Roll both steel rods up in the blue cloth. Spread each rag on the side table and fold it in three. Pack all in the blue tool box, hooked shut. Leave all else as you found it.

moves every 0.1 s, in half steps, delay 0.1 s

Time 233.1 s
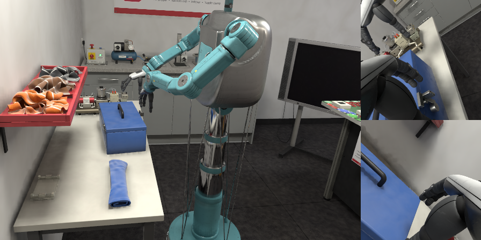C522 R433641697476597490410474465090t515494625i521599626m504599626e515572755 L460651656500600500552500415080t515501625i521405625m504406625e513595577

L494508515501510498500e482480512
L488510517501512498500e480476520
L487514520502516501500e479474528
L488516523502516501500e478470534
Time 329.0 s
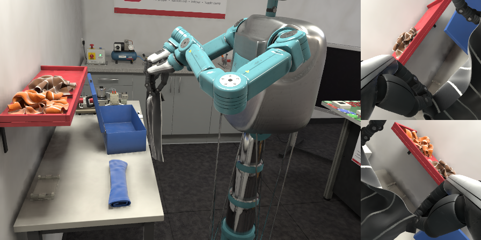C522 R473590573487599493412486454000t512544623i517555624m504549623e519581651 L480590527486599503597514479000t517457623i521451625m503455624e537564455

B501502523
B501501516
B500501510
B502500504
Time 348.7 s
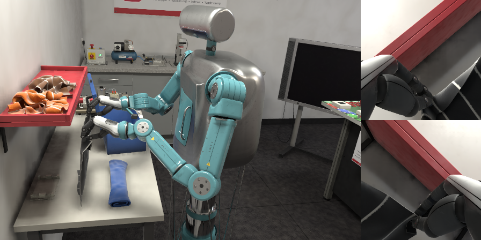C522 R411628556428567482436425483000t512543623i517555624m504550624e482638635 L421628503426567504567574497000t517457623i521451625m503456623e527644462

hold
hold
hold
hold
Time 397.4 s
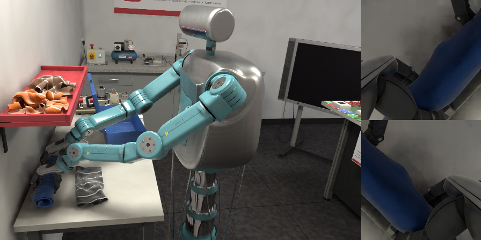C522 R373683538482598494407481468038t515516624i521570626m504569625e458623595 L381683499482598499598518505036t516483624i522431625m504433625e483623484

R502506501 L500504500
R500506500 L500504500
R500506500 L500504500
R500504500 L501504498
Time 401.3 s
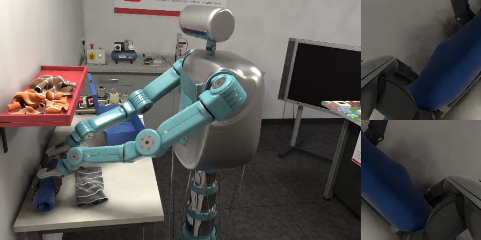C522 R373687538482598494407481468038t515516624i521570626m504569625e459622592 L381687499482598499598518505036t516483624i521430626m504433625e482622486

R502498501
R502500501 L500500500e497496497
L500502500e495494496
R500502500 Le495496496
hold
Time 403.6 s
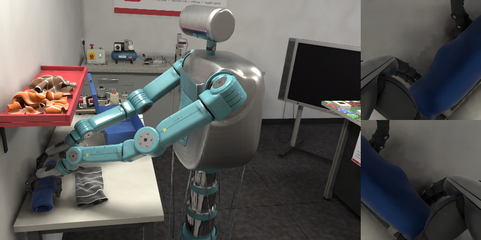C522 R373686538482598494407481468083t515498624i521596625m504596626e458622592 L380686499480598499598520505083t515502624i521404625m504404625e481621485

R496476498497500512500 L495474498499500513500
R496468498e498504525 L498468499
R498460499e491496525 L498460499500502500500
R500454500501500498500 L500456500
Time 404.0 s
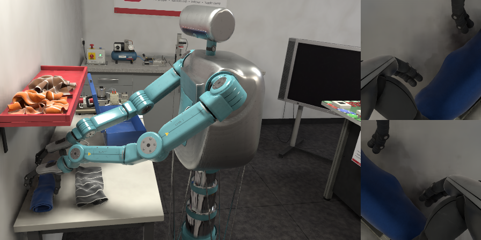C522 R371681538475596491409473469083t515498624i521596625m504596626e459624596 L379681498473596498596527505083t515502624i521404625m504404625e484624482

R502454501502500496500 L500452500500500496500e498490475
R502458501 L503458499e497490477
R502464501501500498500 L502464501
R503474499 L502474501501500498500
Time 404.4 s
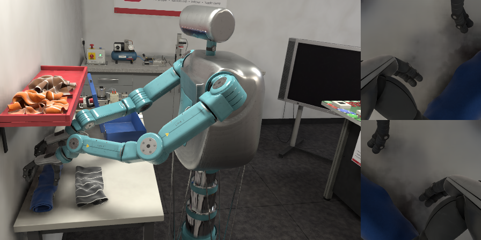C522 R372672538476597492408475469083t515498624i521596625m504596626e457623600 L379672498475597498597525505083t515502624i521404625m504404625e484622477

R502482501501500498500 L502482501
R500490500
L500496500
hold
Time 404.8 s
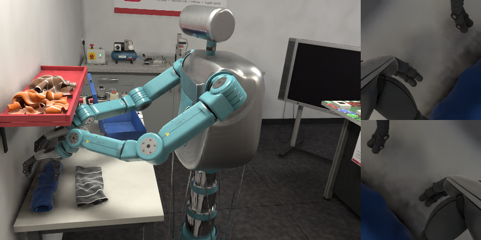C522 R372667538477597493408476469083t515498624i521596625m504596626e456622602 L380668499476597498597524505083t515502624i521404625m504404625e484622476

hold
R512500503t500504500i500496500m500498500 L511500500501500498500t500496500i500504500m500503500
R527500508499500497500t500510500i500490500m500492500 L525502502t500490500i500509500m500509500
R542500514501502494500t500513500i500487500m500488500 L541502505500498496500t500487500i500513500m500512500
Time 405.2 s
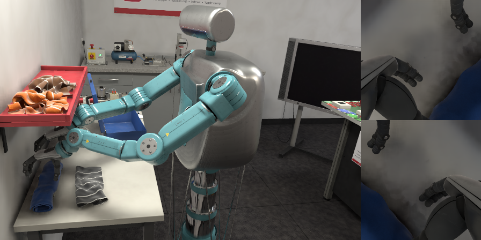C522 R372667538477597492408476469083t515498624i521596625m504596626e457622602 L380667499476597498597524505083t515502624i521404625m504404625e484622475

R554500517503502493500t500513500i500487500m500488500 L551500507501498494500t500487500i500513500m500512500
R562502518503502493500t500505500i500494500m500494500 L560500507501498492500t500497500i500502500m500501500
R565502522501502492500t500504500i500496500m500495500 L567500508501496492500t500491500i500505500m500503500
R565500522501502492500m500499499 L568500508500496491500t500498500i500502500m500504500
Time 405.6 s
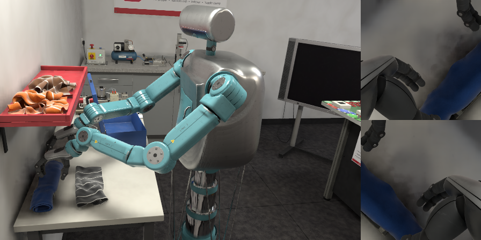C522 R384668541481598494407480470055t516512624i521581625m504583626e461628610 L391668500480598499598520506055t515488624i521419625m504416625e491628470

R565500522503502493500t500509499i500494499m500497499e519516537 L568500508500498491500t500495500i500505500m500503500
R561502520503504493500t500501500i500499500m500499500 L569502506502496490500t500501500i500501500
R558504521502504490500t500507500i500495500m500496500 L570504505502494490500m500502500
R556508522502506490500t499497501i500503501m500499501 L568508504500494491500
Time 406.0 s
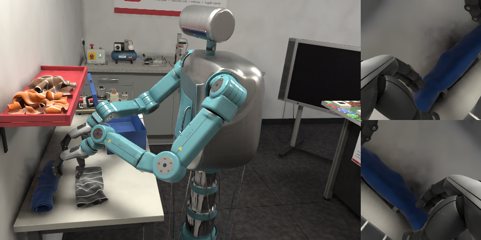C522 R397668546486599495405485471046t516517624i521577625m504580625e466632618 L406668501486599499599514509049t515484624i521421625m504419625e499633466

R554512522502506490500 L568512504500492491500e535514485
R552516521503506493500i500503500m500501500 L568518504502492490500
R549520522503504493500t500498500 L566520505502492490500
R542520519501504492500 L557520503501494492500
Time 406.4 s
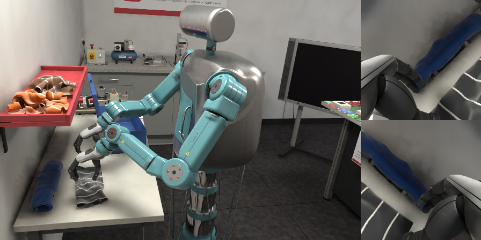C522 R409670551492600497404491475049t515515625i521579626m504579626e471635623 L421670502492600499599508514050t515486624i521421625m504421625e507637463

R532516516501504494500 L547516503501494494500
R521510512502502496500 L532512501500496496500
R515508506502502496500 L522508501
L511504500
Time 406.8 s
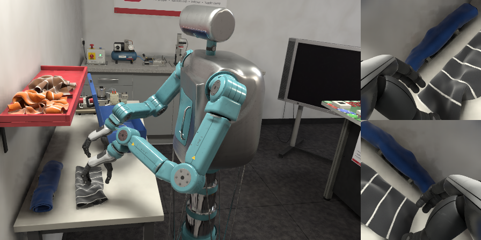C522 R417673554496600498403495477050t515514625i521579625m504579625e475637626 L431673503496600499598504518050t515486624i521421625m504421625e514640462

hold
R500500500 L500500500
hold
L500500500500498500500t500497500i500503500m500503500
R495500502500500504500 L501502503t500495500i500505500m500505500
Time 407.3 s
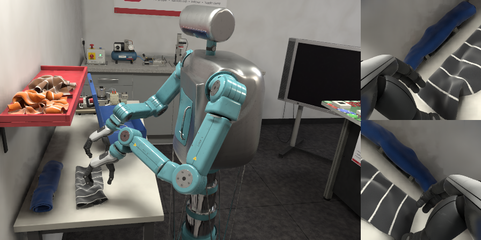C522 R417674555497600499403497478050t515514625i521579625m504579625e475637626 L433674503496600499598504518050t515486624i521421625m504421625e515640462

R488502503498500510500 L503506508500496500500t500499500i500501500m501500500
R482508507497500516500 L505512513499492502500t500494500i500503500m500501500
R478512510496500520500 L506518516498490504500t500499500i500501500m500502500
R476520509494500524500 L506524516498490505500t500495500i500504500m500503500
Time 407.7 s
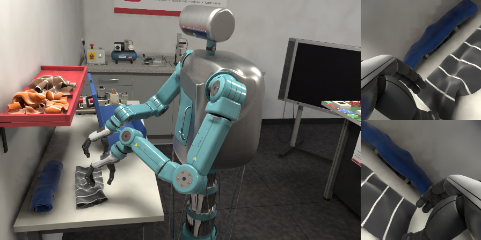C522 R414675555488599497403488478050t515514625i521579625m504579625e477638627 L433676505495600499597505523042t515481624i521425625m504423625e515641464

R482526507495500526500 L504530515499488506500t501488498i500509499m500505499
R489532506495500526500e525510513 L503536512499488506500t500501500i501500500m500501500
R494536504496498524500 L503538512498488505500i500498500m500499500
R499538502496498518500 L503540508498490504500t499507501
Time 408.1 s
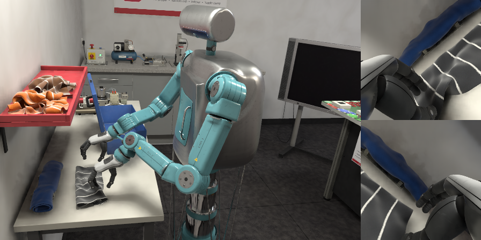C522 R410680557471595494407470479050t515514625i521579625m504579625e481640630 L434682507492600497595509531033t516476624i521429625m504427625e517644468

R503538499498500510500 L500536504499492502500i500498500
R503532499498500505500 L499528502
R500522500498500504500 L500518500500498500500
R502512501 L500508500
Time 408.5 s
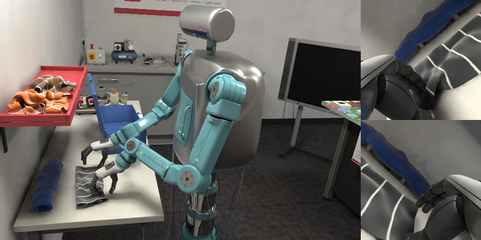C522 R410687557464593492410463479050t515514625i521579625m504579625e486642630 L434689508491599496593510535040t515481625i521426625m504425625e519645472

hold
R500500500
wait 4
R497500501
hold
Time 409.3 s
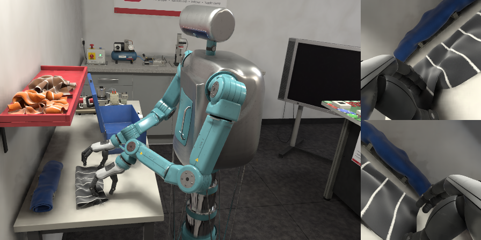C522 R410688557463593492410463479050t515514625i521579625m504579625e486642629 L434690508491599496593510536040t515481625i521426625m504425625e519646472

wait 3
R500502500
hold
R498504499
hold
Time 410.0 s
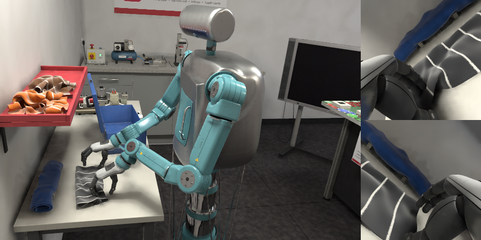C522 R410688557463593492410463479050t515514625i521579625m504579625e486642629 L434690508491599496593510536040t515481625i521426625m504425625e519646472

hold
R500502500
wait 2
Rt500500499 L498500499t500494500i500504500m500504500
L495500498
Lt500494500i500504500m500504500
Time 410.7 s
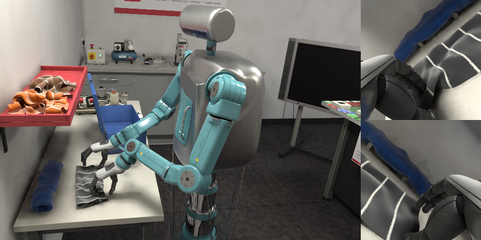C522 R410689557464593492410463479050t515515624i521579625m504579625e486642629 L434690508491599496593510536036t515479625i521428625m504427625e519645472

L494500499t500495500i500504500m500504500
Lt500495500i500504500m500504500
L496500498t500495500i500504500m500504500
Rt501500501 L496500498t500495500i500504500m500504500
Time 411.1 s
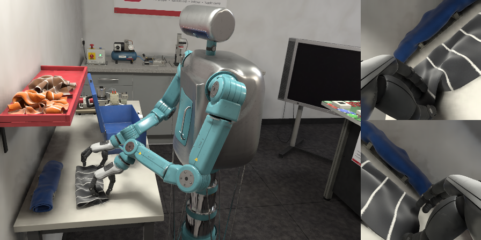C522 R409689557464593492410463479050t515515624i521579625m504579625e486642629 L433690508491599496593510536025t515472625i521433625m504432625e518645473

L495500498t500496500i500504500m500504500
Lt500495500i500504500m500504500
Rt500499500 Lt500495500i500504500m500504500
Lt500495500i500504500m500504500
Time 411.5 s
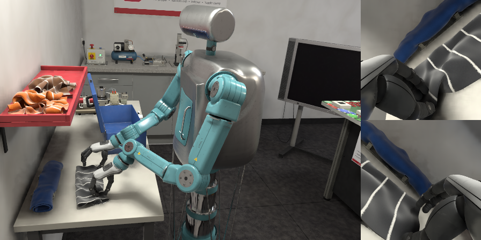C522 R409689557464593492410463479049t515515624i521579625m504579625e486642629 L432690508491599496593510536015t516467625i521437625m504437625e518645473

Lt500495500i500504500m500504500
Lt499495500i500505500m500504500
Lt499495500i500505500m500504500
Lt500495500i500505500m500505500
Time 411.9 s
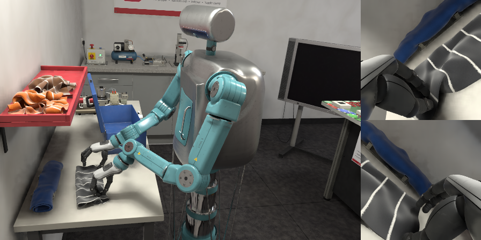C522 R409689557464593492410463479050t515515624i521579625m504579625e486642629 L432690508491599496593510536004t515461625i521442625m504442625e518645473

L502496501t500494500i500505500m500505500e496498494
L504490500t500495500i500505500m500505500
L508482501500502500500t500495499i500506499m500505500
L513474501i500507499m500505500
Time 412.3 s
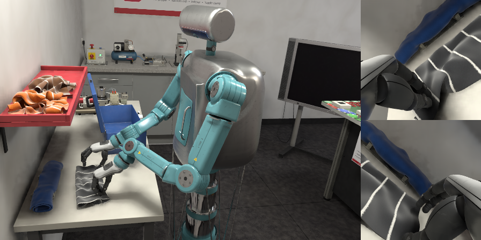C522 R409689557464593492410463479050t515515624i521579625m504579625e486642629 L433688508490599496593510535000t515457625i521446626m504447625e518645472

Rt500498501 L513470501500504500500i500507498m500505500
L513472501500504500500t501493498i499504499m500501499
L508478501t501487496i499506497m500502498
L506486501t500498499i499501499m500499499
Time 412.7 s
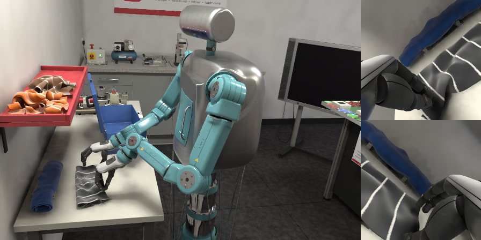C522 R409689557464593492410463479050t515515625i521579625m504579625e486642629 L435682508490599497594510533000t515457625i522448626m504450626e519645470

L504492502t501497498i499503498m500501499
L502496501t501493497i499506498m500502499
Rt501498499 L500498500500502500500t502489495i499508497m500503498
Lt502487495i499510496m500504498
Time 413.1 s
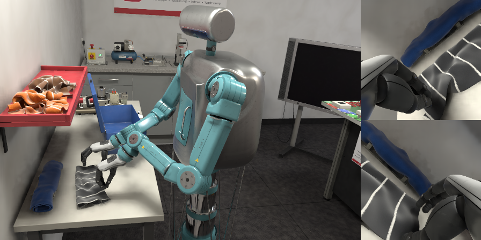C522 R409689557464593492410463479050t515515625i521579625m504579625e486642629 L436681508490599497594510533000t514457625i521448626m504450625e519645470

Lt502488496i499509497
Rt500498500 Lt502487495i499510496
Lt502488496i499509497
Lt502491497i499507497m501502499
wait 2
Lt502489496i499508497m500503499
Rt500499500
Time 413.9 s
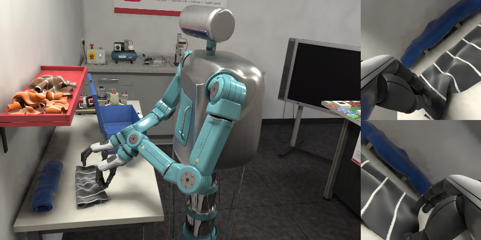C522 R409689557464593492410463479050t515514624i521579625m504579625e486642629 L436681508490599497594510532000t514456624i522449626m504450625e519645469

hold
Lt502491497i498507498m500502499
hold
Lt502492497i499506497
Lt501494498i500505498m500501499
Lt502493498i500505498
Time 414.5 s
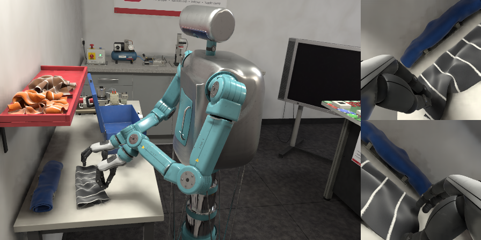C522 R409689557464593492410463479050t515514624i521579625m504579625e486642629 L436681508490599497594510532000t514457624i521449626m504450625e519645469

Rt499499501 Lt502489496i499508497m500503499
hold
Lt502490496i499507497m500503499
Lt502492497m500502499
hold
Lt502490497
Li499508497
Rt500498499
Lt502491497i499507498m501502499
Lt502492497i499506498
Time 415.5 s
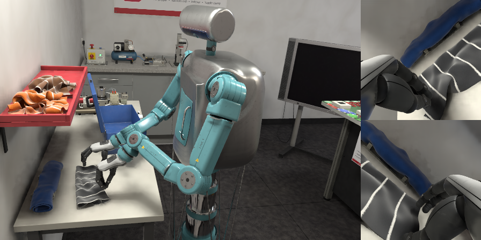C522 R410689557464593492410463479050t515514625i521579625m504579625e486642629 L436681508490599497594510532000t514456624i522449626m504450625e519645469

Lt502494498i499505498
Lt501495498m500501499
Lt502493498i499506498m500502499
Lt502491497
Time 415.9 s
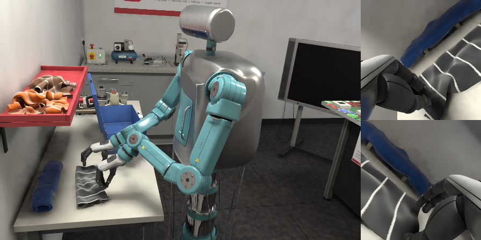C522 R409689557464593492410463479050t515514624i521579625m504579625e486642629 L436681508490599497594510532000t514457624i522449626m504450625e519645469

Lt502490497i499507497
Lt501493498i499505498
hold
Rt500499501 Lt502493497i498506498
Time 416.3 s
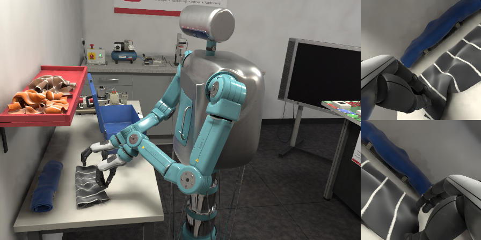C522 R409689557464593492410463479050t515514624i521579625m504579625e486642629 L436681508490599497594510532000t514456624i522449626m504450625e519645469

hold
Lm500502499
L496500494499500502500t502499499i500499499m500496500
L493500486498502504500t501514501i501484502m500485501
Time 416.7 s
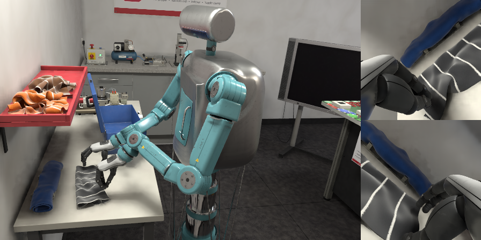C522 R410689557464593492410463479050t515514625i521579625m504579625e486642629 L436680508490599497594511532000t514457624i521449626m504450625e519645469

L489500475499504508500t502522501i501478501m500474501
L487500470498506510500t501527501i500476500m500480500
Rt500499500 L487502466497508512500i500484498m500485499
L486502468496510514500t500510499m500492499
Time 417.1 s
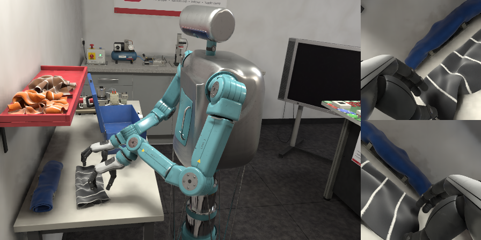C522 R410689557464593492410463479050t515514625i521579625m504579625e486642629 L433680503484599496594516529037t515479625i521427627m504427625e520644466

L489502471496510514500m500495500
Rt500499499 L493502477496508514500
L495508482496508514500
L499516487498510514500e520494480
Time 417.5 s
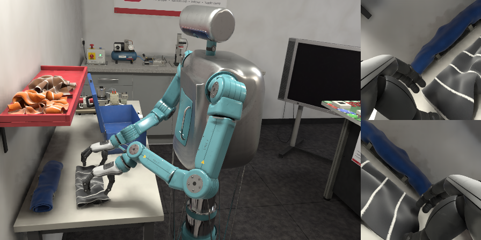C522 R410689557464593492410463479050t515514624i521579625m504579625e486642629 L431681497474596494594527522049t515485624i522421625m504421625e524642460

L502526490498510514500e521496483
L501530494498510514500
L498526504498506510500
Rt500499501 L498516514
